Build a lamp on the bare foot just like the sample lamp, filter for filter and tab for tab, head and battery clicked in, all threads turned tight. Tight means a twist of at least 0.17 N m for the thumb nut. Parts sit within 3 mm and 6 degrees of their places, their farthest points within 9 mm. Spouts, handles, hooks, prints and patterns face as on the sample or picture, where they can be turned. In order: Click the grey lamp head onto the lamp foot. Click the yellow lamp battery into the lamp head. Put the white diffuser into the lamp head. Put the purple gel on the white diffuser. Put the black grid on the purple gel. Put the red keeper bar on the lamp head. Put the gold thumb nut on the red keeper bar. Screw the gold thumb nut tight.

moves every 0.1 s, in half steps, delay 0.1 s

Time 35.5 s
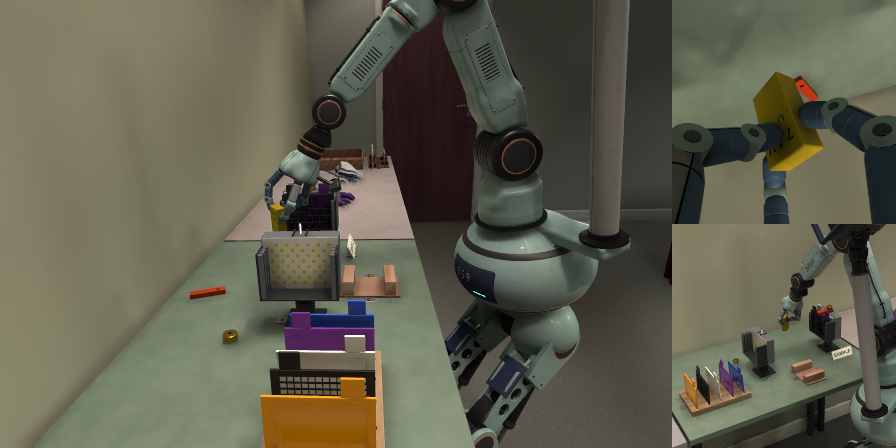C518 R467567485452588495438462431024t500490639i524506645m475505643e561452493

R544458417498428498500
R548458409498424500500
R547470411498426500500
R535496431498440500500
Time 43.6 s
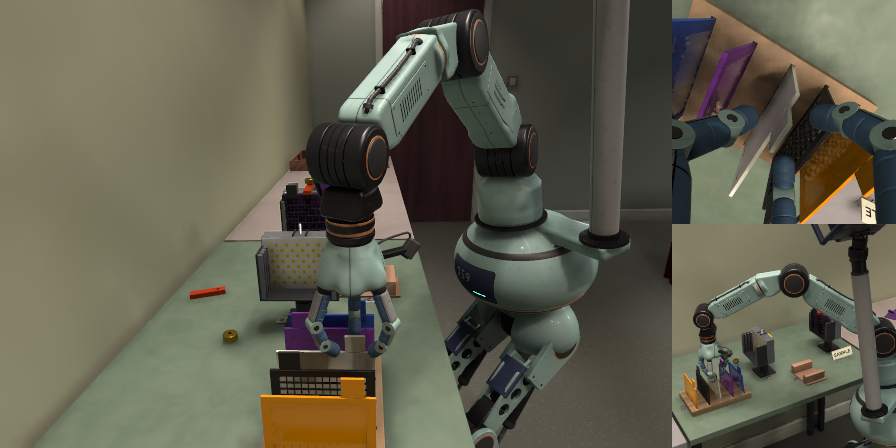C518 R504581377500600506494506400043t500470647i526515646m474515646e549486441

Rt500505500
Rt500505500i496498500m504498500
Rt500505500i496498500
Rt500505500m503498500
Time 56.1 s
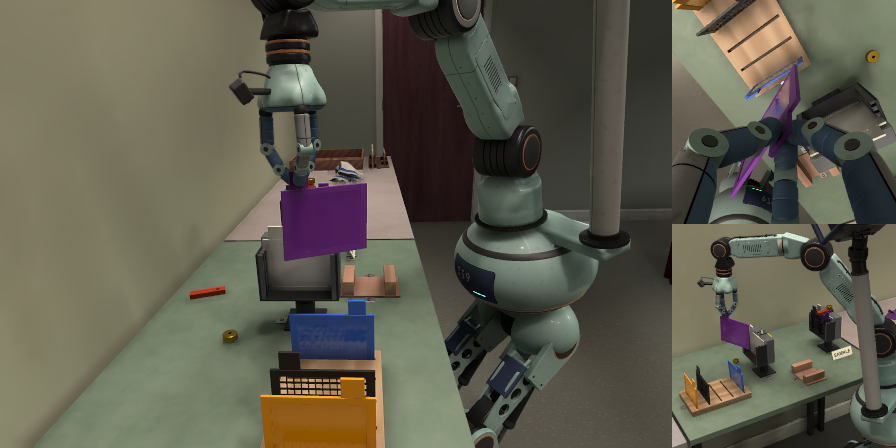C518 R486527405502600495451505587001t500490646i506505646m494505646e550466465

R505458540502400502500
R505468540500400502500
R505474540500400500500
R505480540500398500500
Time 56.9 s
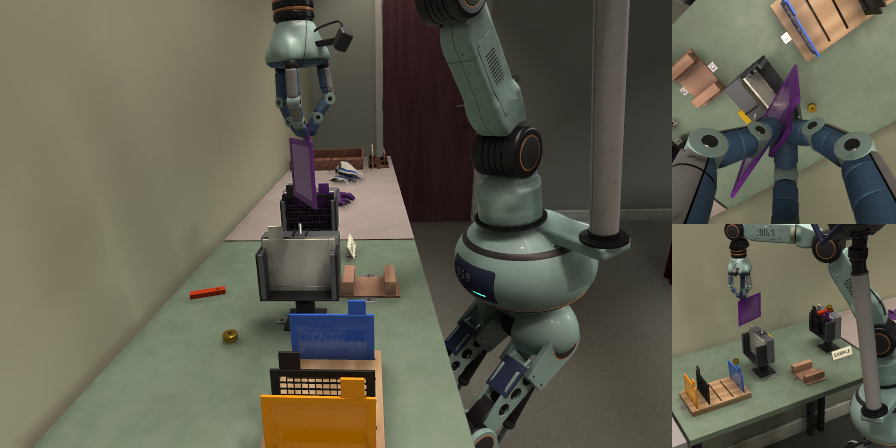C518 R488514422504600499410503457001t500490646i506505646m494505646e555459474

R505516538500400502500
R503536537500404502500
R504560533500416500500
R502574523502436500500
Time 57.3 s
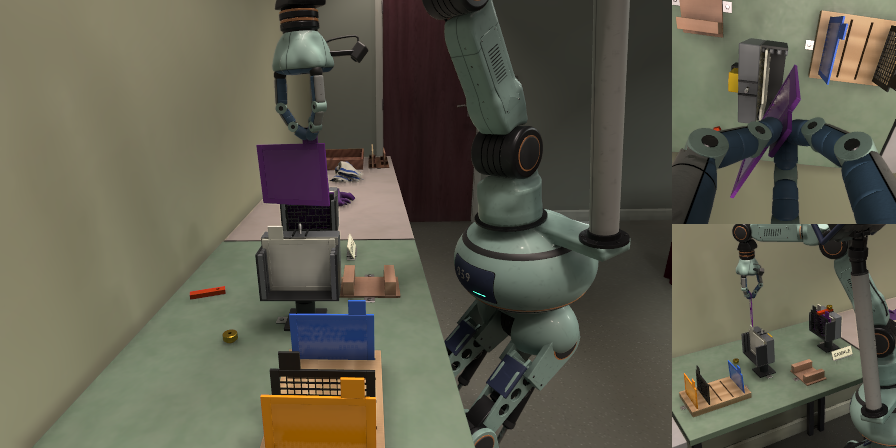C518 R489518431503600502463503407001t500490646i506505646m494505646e559456479

R502576513502464500500
R501562504500486500500
R500540500
R500522500
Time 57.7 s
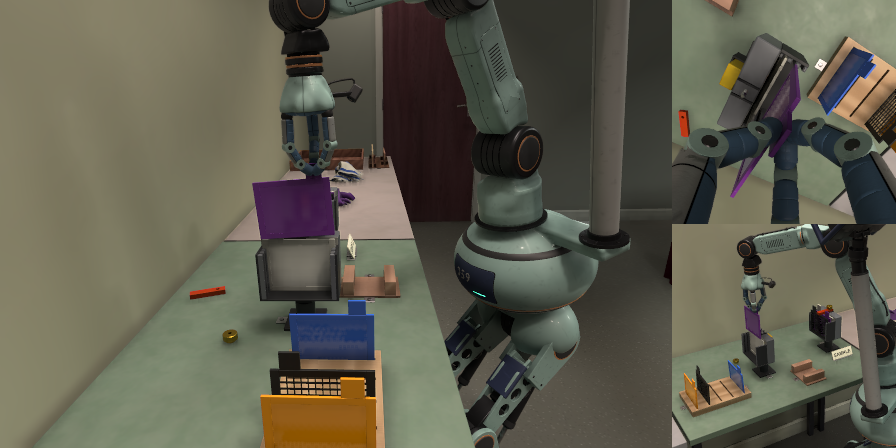C518 R489534434503600503494503400001t500490646i506505646m494505646e559455480

hold
hold
hold
hold
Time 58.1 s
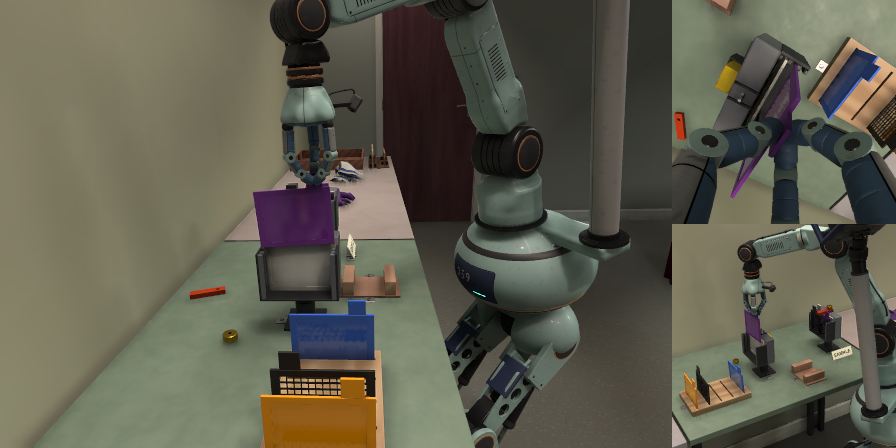C518 R490536435503600503494503400001t500490646i506505646m494505646e559456480

R500500500
R500504498
R500508498502500502500
R500510498
R500510500
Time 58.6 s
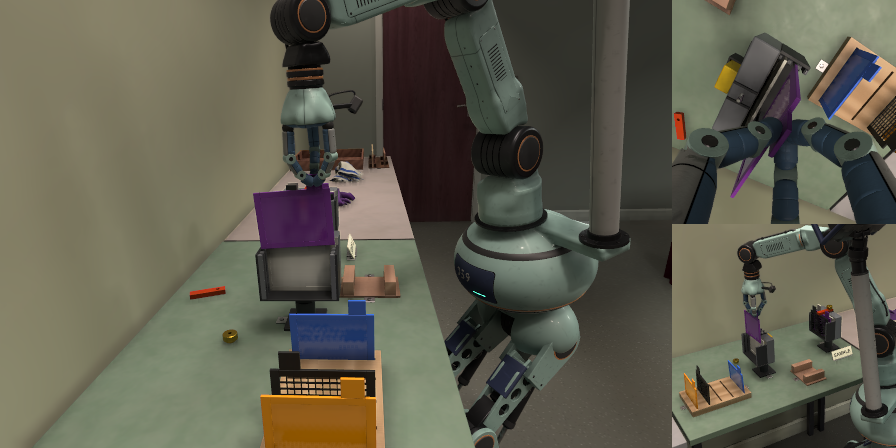C518 R490537434503600503494503400001t500490646i506505646m494505646e559456479

R498508500
R498508500
R502508500500500502500
R504508501
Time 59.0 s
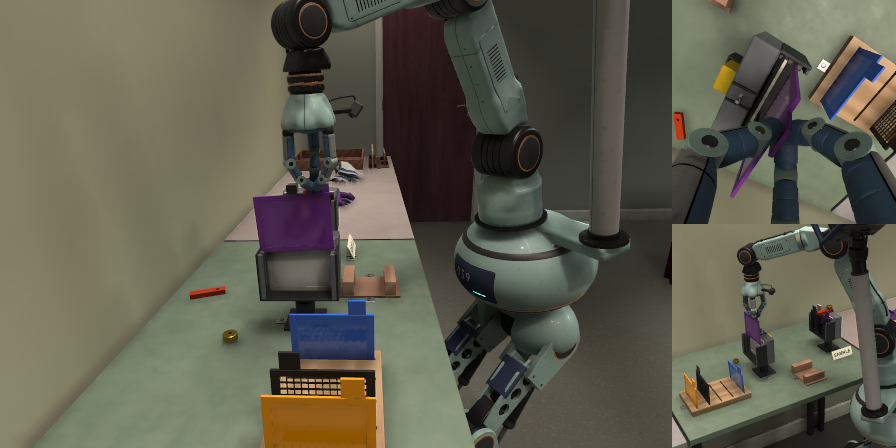C518 R489539434502600504494504400001t500490646i506505646m494505646e559456479

R504508501501500504500
R504508499
hold
hold
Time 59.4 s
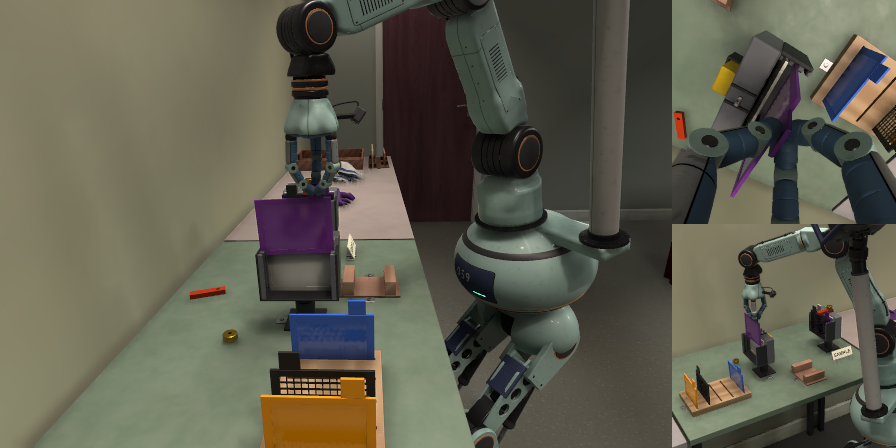C518 R490541434500600504494504400001t500490646i506505646m494505646e560455479

hold
R502518500500500502500
R504536501499500504500
R504552501
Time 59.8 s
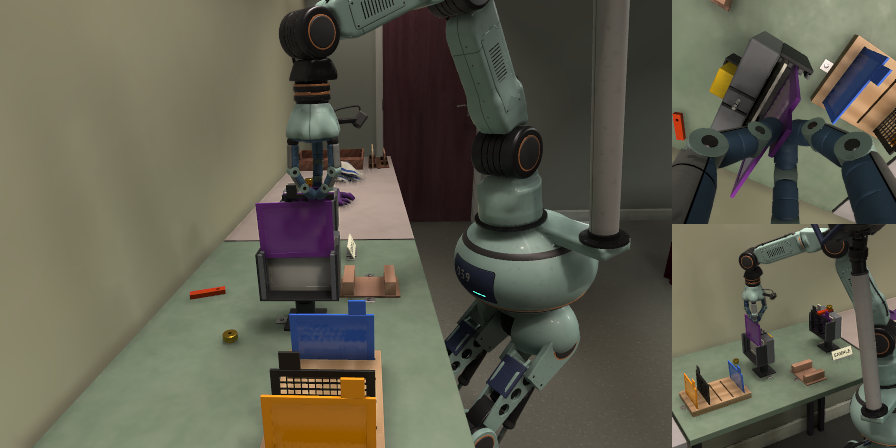C518 R491544434499600504494504400001t500490646i506505646m494505646e560455479

R502560500
R500562500
R500556500
R500544500
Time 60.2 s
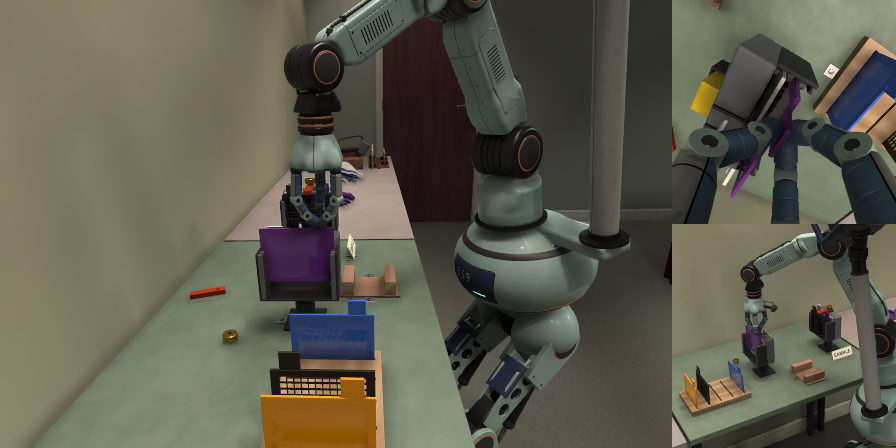C518 R491557434498600504494504400001t500490646i506505646m494505646e558457478

R500528500
hold
hold
R500500500
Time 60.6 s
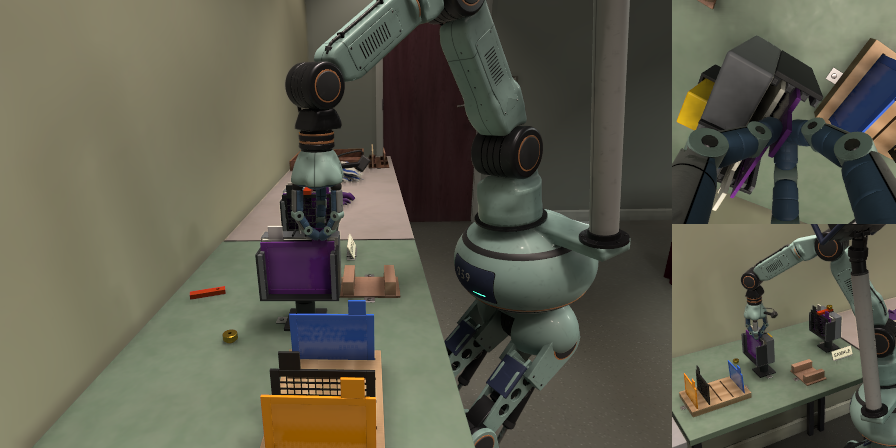C518 R491562434498600504494504400001t500490646i506505646m494505646e555458476

hold
Rt500510495i489492492m510493493
Rt500503499i496497498m504497498
R500498500t500499500i501500500m499500500
Rt500497500i503501500m497501500
R500494500t500495499i504502499m496502499
R500478500t500491499i510505499m491504500
R500458498500504500500t500493500i509504500
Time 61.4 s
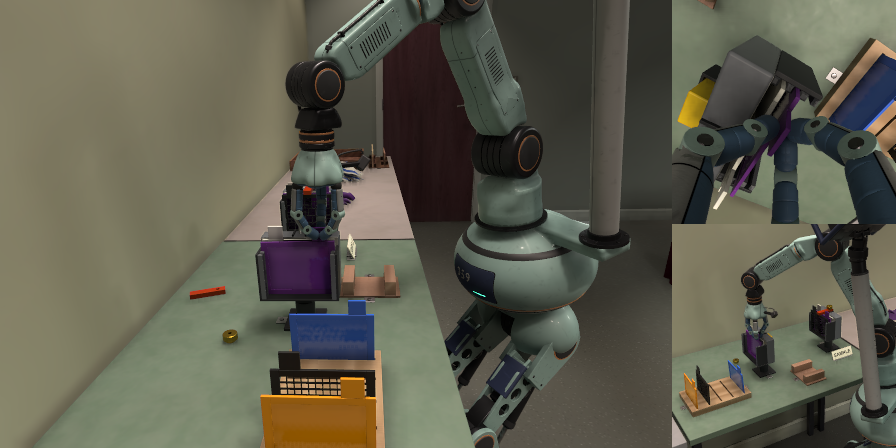C518 R491561434498600504494504400007t500487647i508506646m491507646e556458477

R499438484500524500500t500496500i506502501m494502501
R496430465500550500500
R494456446500574498500t500501500
R492490435500592498500
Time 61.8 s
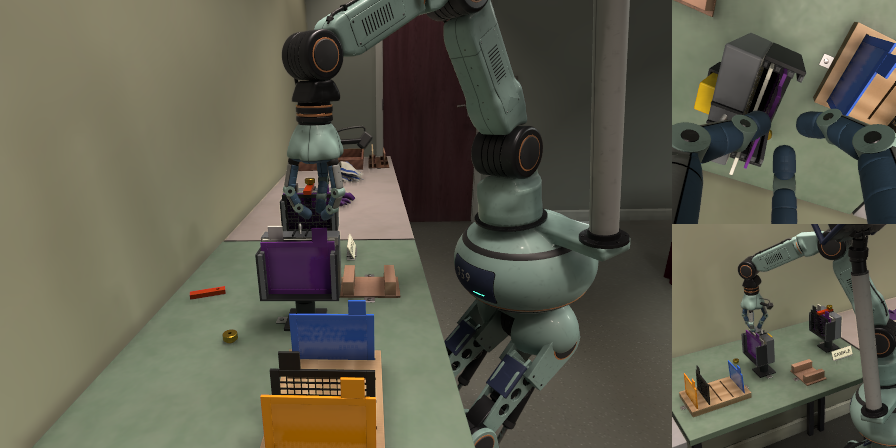C518 R491549430498600504475503403022t500480646i516510647m484509646e558457477

R489512431498600498500
R489520431498602500500
R491522431498602500500
R493522429498602500500
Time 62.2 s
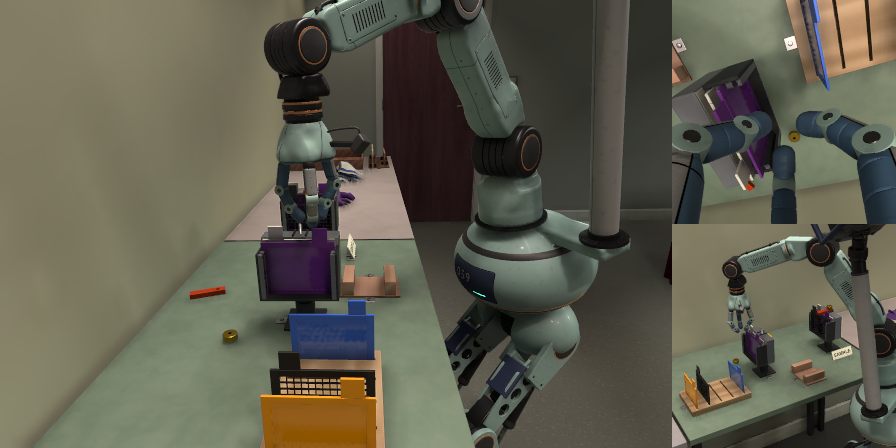C518 R488549416502600504417504444022t500481646i516510647m484509646e551464468

R493522429498602500500
R491522429498602500500
R491520431498602500500
R491520431498602500500
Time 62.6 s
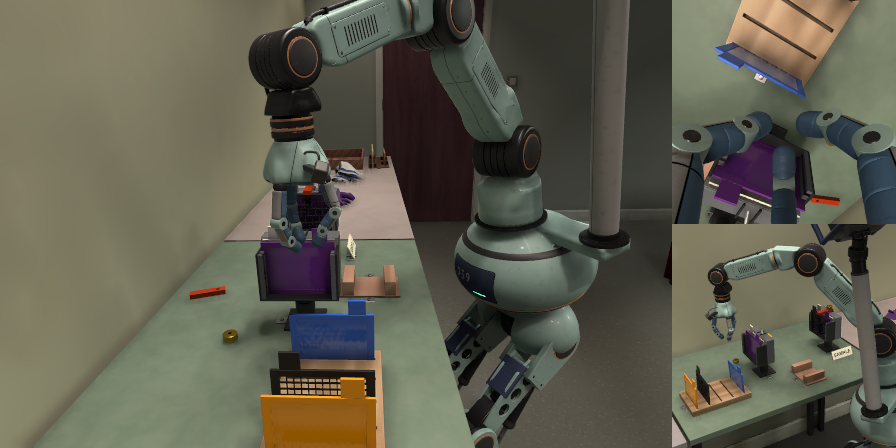C518 R487554400504600501402504517022t500481646i516510647m484509646e546473459

R493522429498602502500
R493524431498602502500
R493528431498602502500
R491536431498600500500
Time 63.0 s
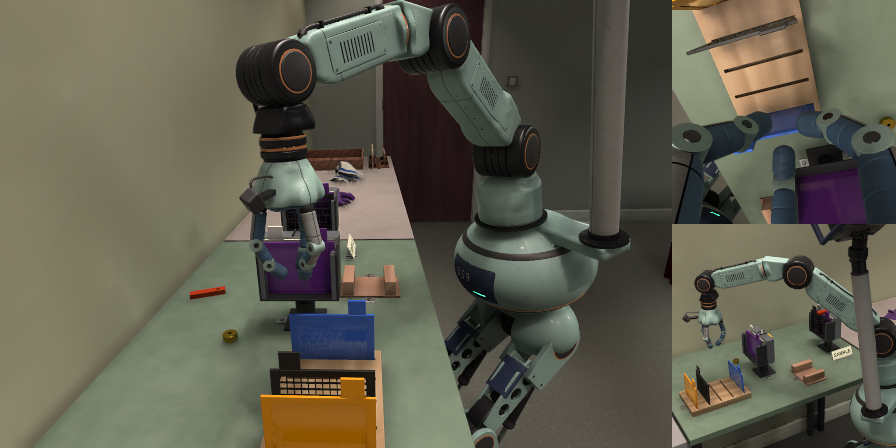C518 R485559385503600498441503581022t500481646i516510647m484509646e542483449

R493556440498584500500
R494572454500564500500
R497572473500536502500
R498560487500514502500
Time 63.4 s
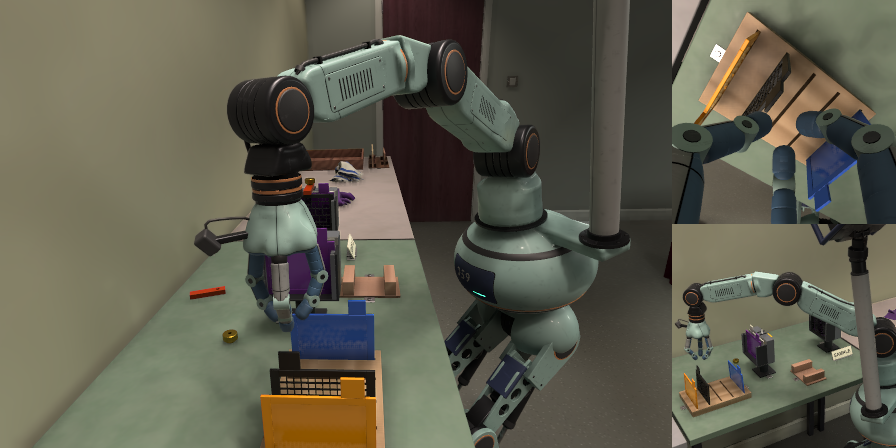C518 R483571372501600497501503600022t500481646i516510647m484509646e539498440

R500544498
R500532500
R498516500
hold
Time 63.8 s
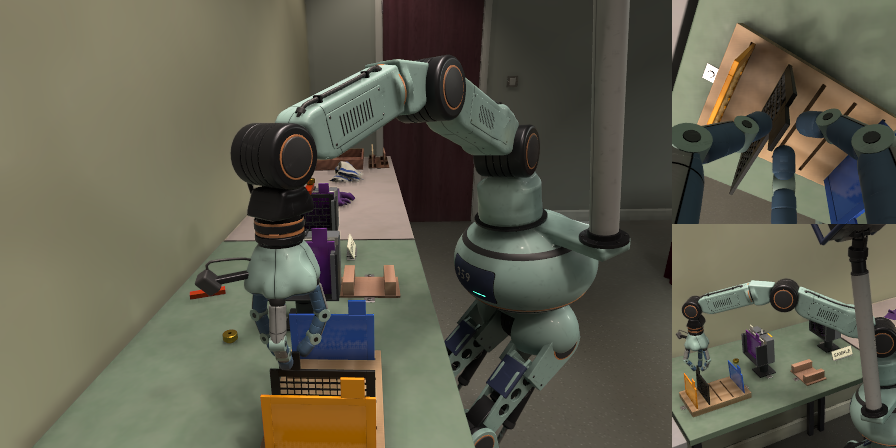C518 R483581371500600497507503600022t500481646i516510647m484509646e538502438

hold
hold
Rt500505500i496497500m503498500
hold
Rt500505500i495497500m504498500
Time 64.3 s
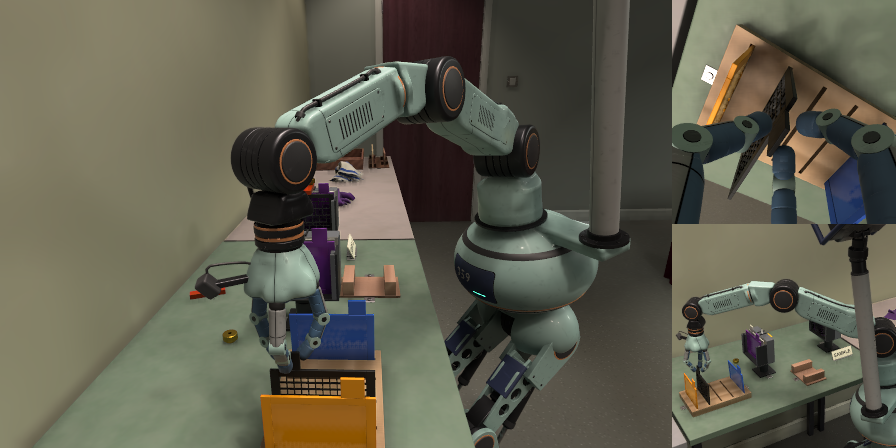C518 R483582371500600497507503600021t500482647i516509647m484509646e538502438

Rt500505500i495497500m504498500
Rt500505500i495497500m504498500
Rt500505500i495497500m504498500
Rt500499500i499500499m504498500
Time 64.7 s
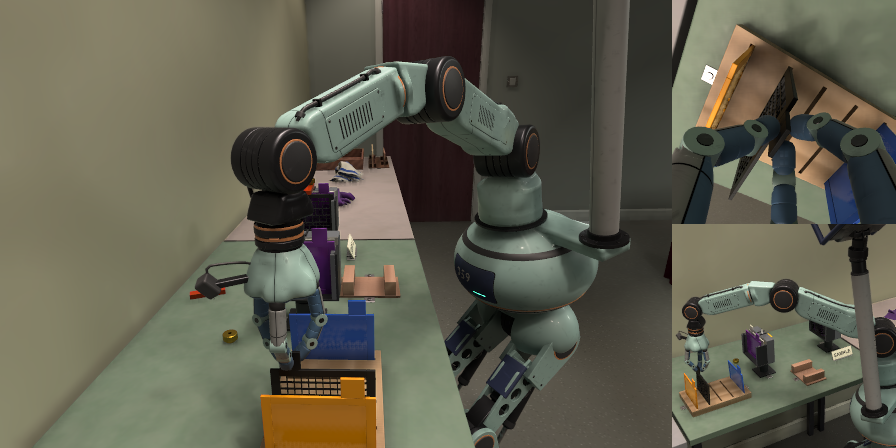C518 R483582371500600497507503600009t500488647i511506647m488507646e538502438

Rm504497500
Rt500499499m505497499
Rm505497499
Rt500503499i498498499m503498498
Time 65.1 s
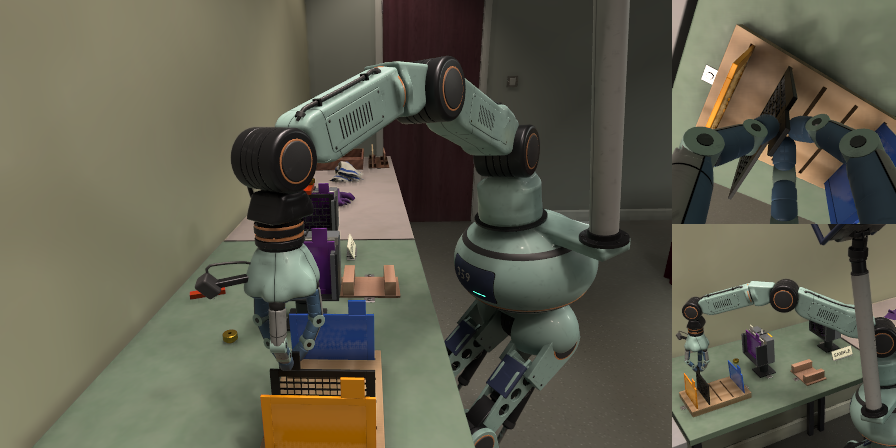C518 R483582371500600497507503600007t500487647i510506646m492505647e538502438

Rt500508496i492495495m508495494
Rt500513493i486491491m514491490
Rt500514493i485491490m515490489
R500488500i487492492
R502468500t500512494
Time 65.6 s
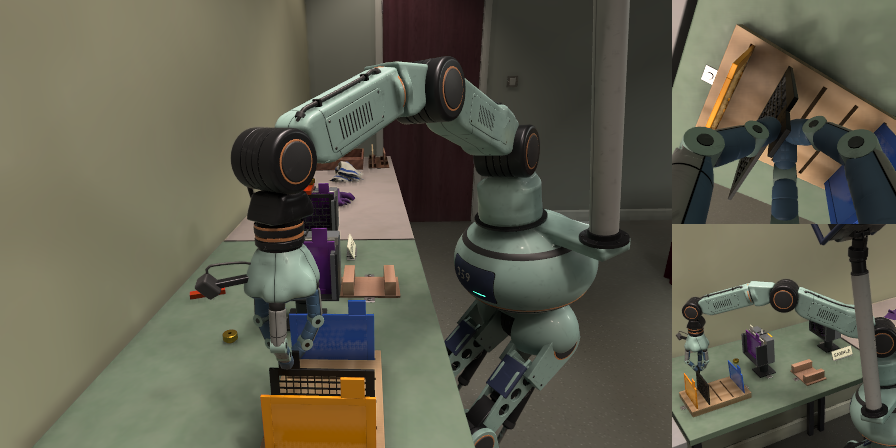C518 R483582371500600497507503600001t500489646i507504645m494504645e538502438

R501442506
R498420512
R494408533
R488406561
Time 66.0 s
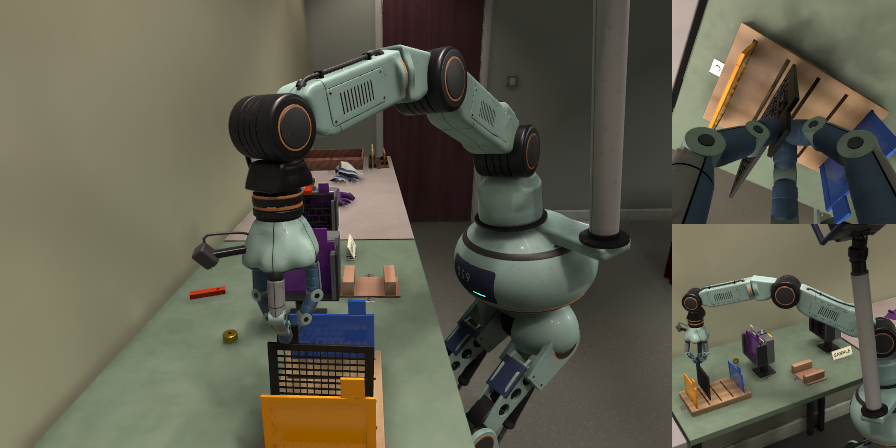C518 R483570372499600497507503600001t500489646i506504645m494504645e539498440

R483412588
R478424604502500500500
R475432609
R477436610504500501500
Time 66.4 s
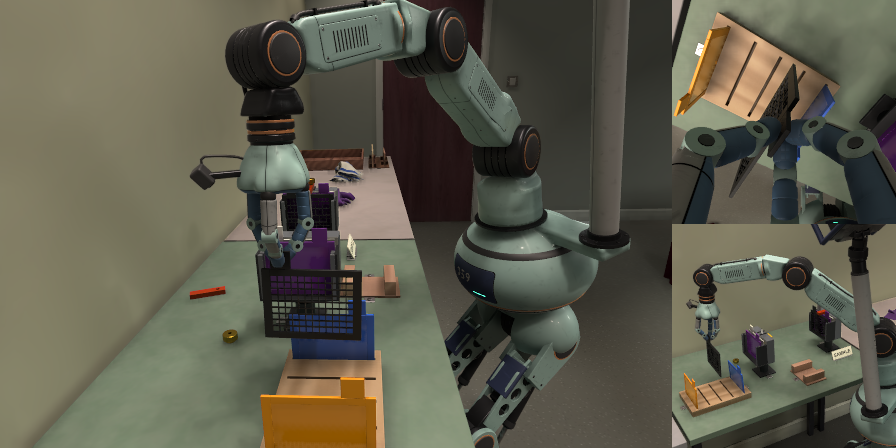C518 R479551389499600497507503600001t500489646i506504645m494504645e542481452

R477436610
R477436610502500502500
R475438609
R478442606504500501500
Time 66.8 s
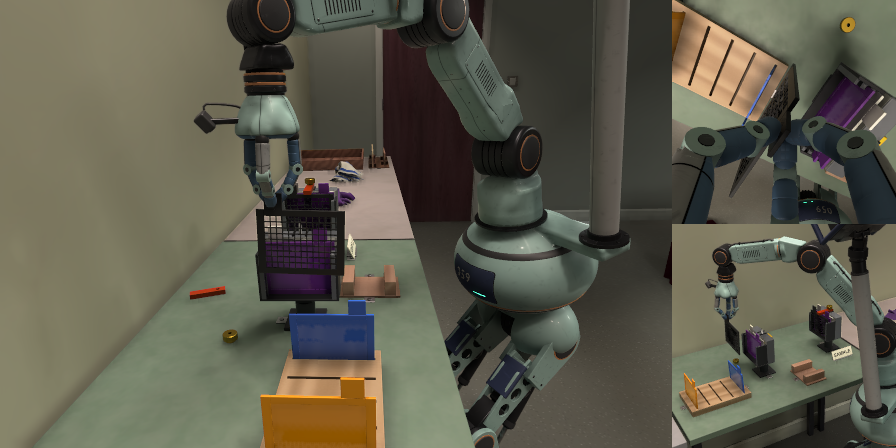C518 R474537414498600498507503600001t500489646i506504645m494504645e546468467

R482470586
R487512557
R492536529
R496538509
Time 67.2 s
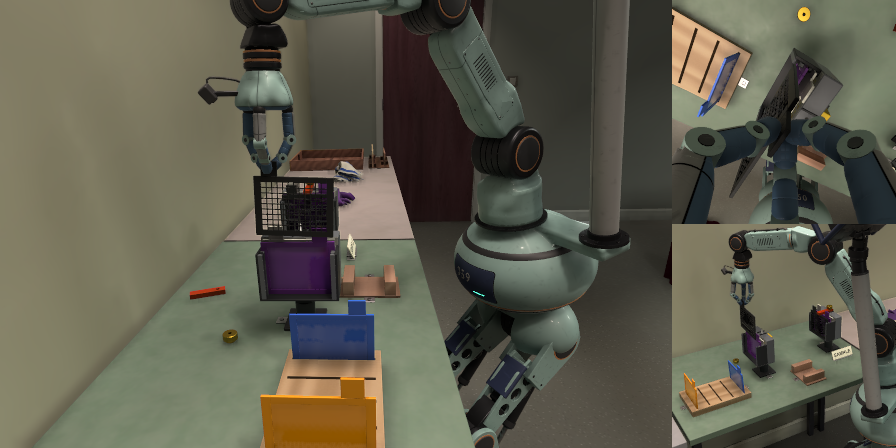C518 R470531432498600499507501600001t500489646i506504645m494504645e548463476

R498524502
R500510500
hold
hold
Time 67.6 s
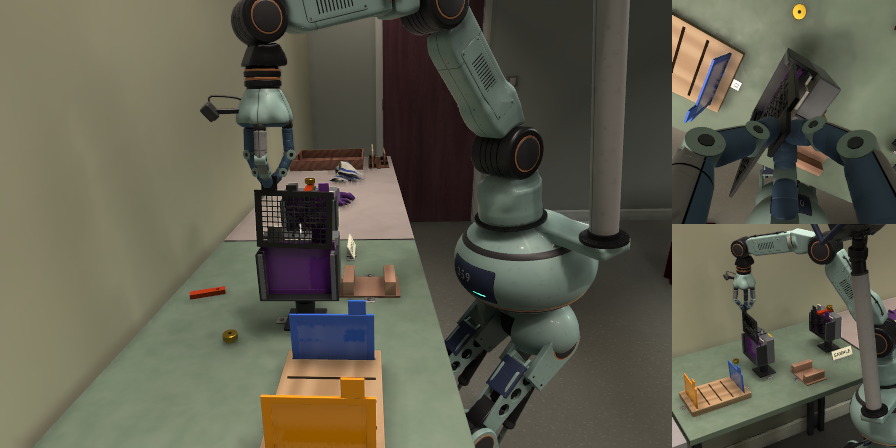C518 R470537434498600499507501600001t500489646i506504645m494504645e548463476

R500502500
R500506500
R502508498
R502510498
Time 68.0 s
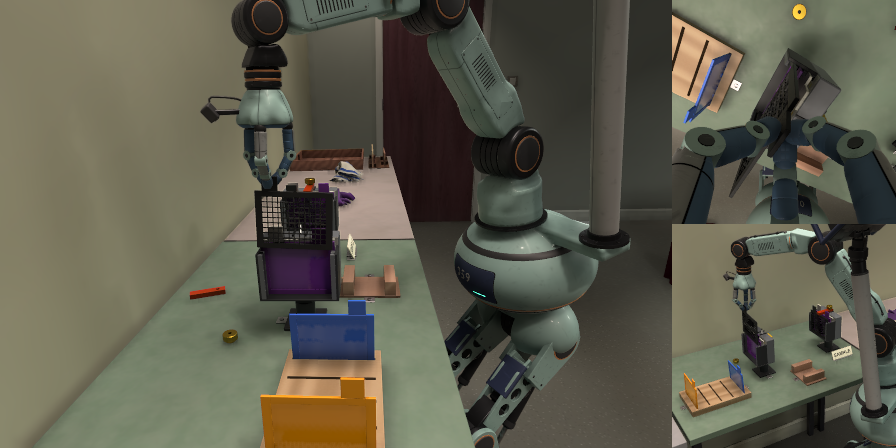C518 R470537434498600499507501600001t500489646i506504645m494504645e548463476

R502512500
R500512500
R498510500498500498500
R496510499499500496500
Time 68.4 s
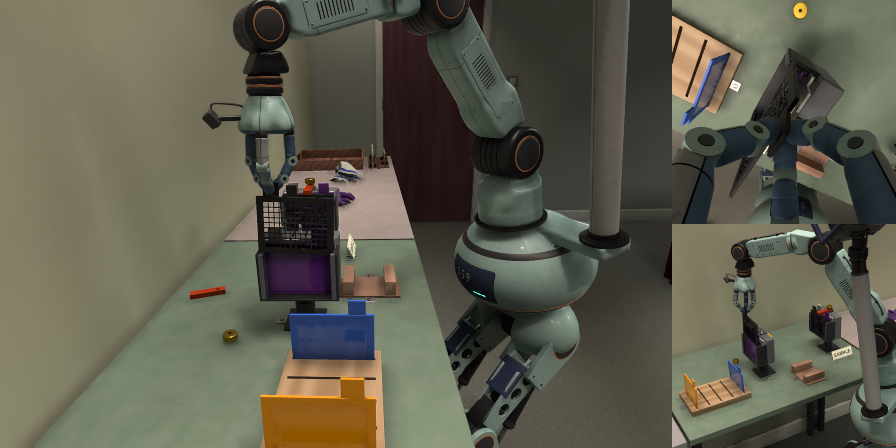C518 R470540434498600499507501600001t500489646i506504645m494504645e547463476

R494508501501500496500
R496506501501500496500
hold
R500500500
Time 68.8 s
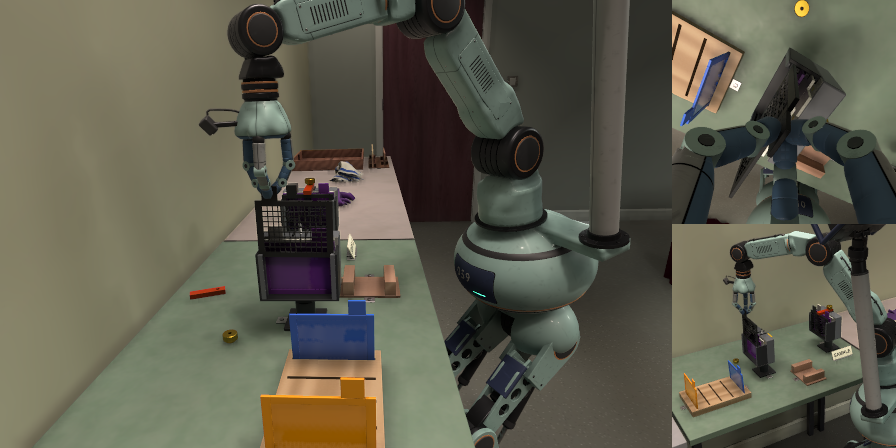C518 R470542434501600499507501600001t500489646i506504645m494504645e545465475

hold
R500502500
R498514500500500498500
R498532500499500496500
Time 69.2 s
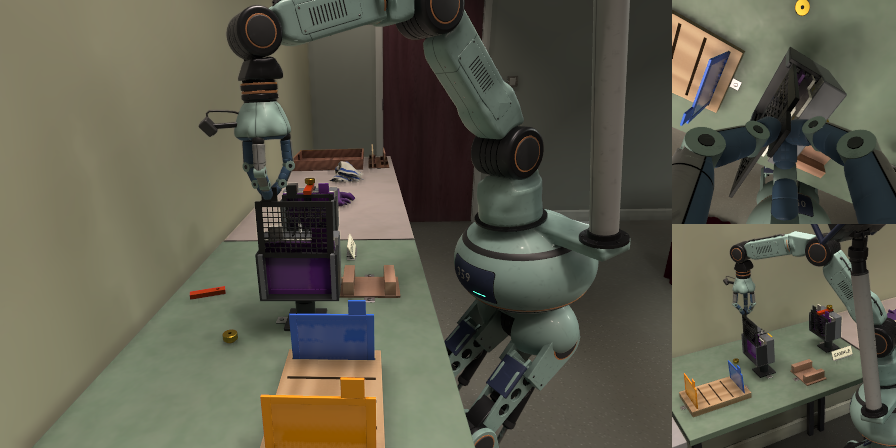C518 R470542434501600499507501600001t500489646i506504645m494504645e545465475

R498550500
R498562500
R500562500
R500556500
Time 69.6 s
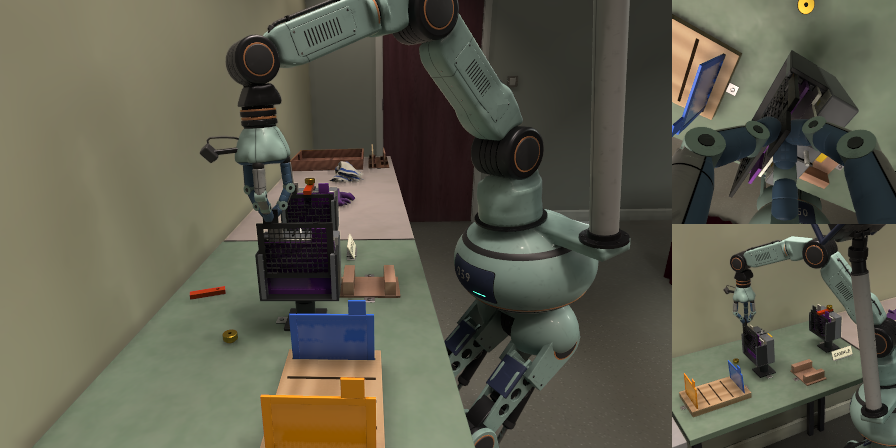C518 R469554434503600499507501600001t500489646i506504645m494504645e542468474

R500544500
R500530500
R502516500
hold
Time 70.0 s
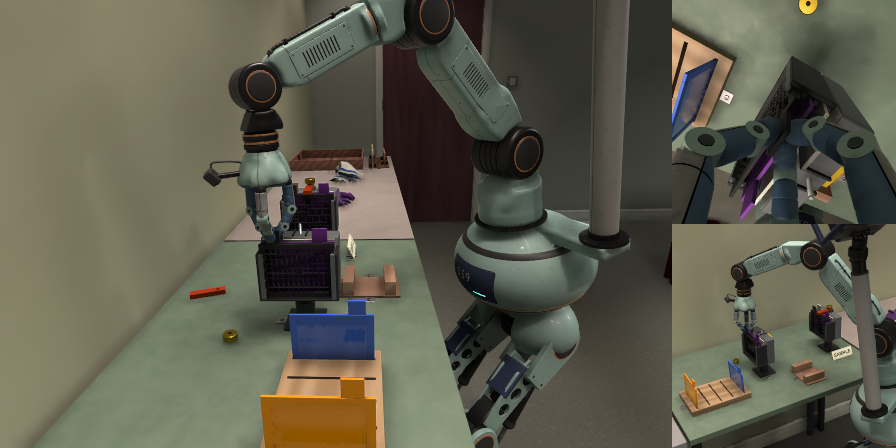C518 R469562434503600499507501600001t500489646i506504645m494504645e540470473

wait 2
R498500500t500507497i493495496m508495495
R498498500t500501500i499500500m501499500
Rt500498500i502501500m498501500
R500494500t500496500i503502500m497502500
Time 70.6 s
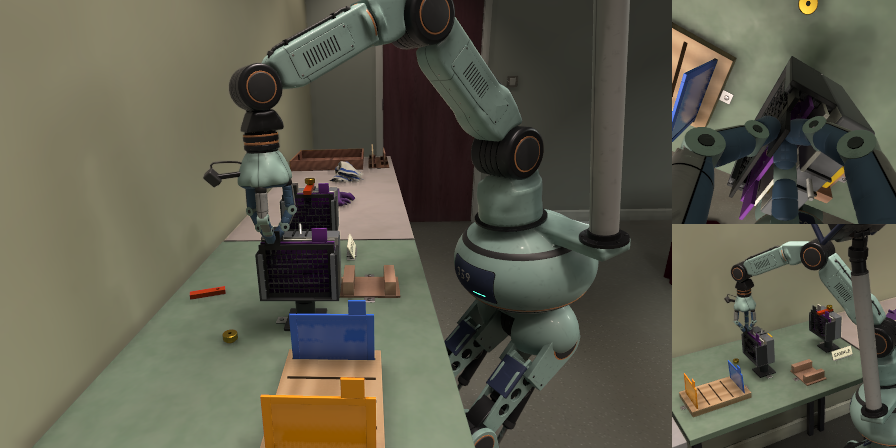C518 R469562434503600499507501600003t500488647i507505645m494505646e540470473

R500480500t500491499i508504500m490505499
R500462502t500486500i512506501m484508500
R490442512t500491500m488506501
R474438528502502500500i507504501
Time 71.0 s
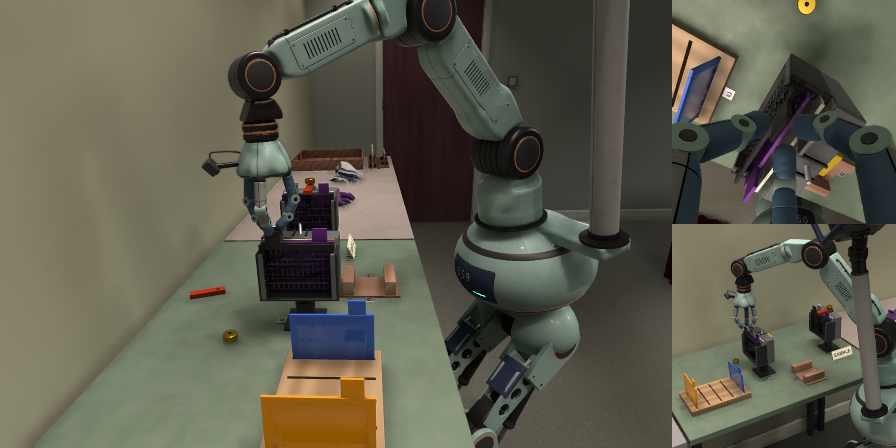C518 R469556434503600498506501600025t500477646i515509646m483510645e541469474

R456480551502506500500i504502501
R438530570502508500500
R431558576500508500500
R431564574500506502500
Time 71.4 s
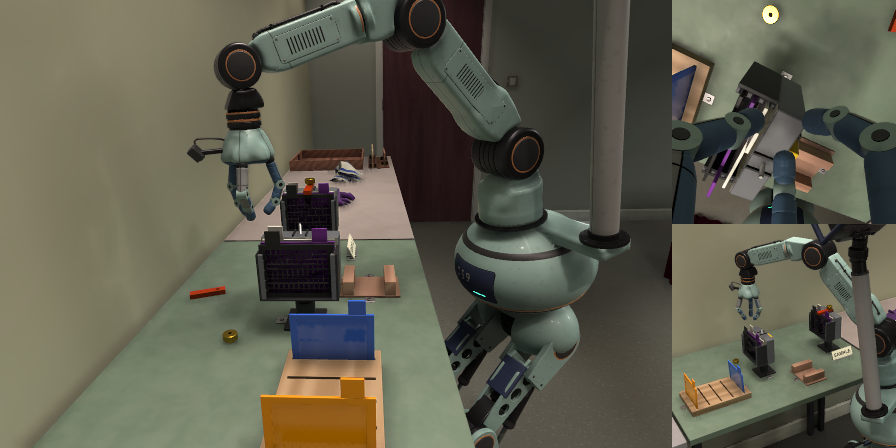C518 R458555446503600499511500599033t500475646i521512647m479512646e537471477

R433564575502506502500
R433564575502508502500
R433564573502508502500
R433566573502506502500
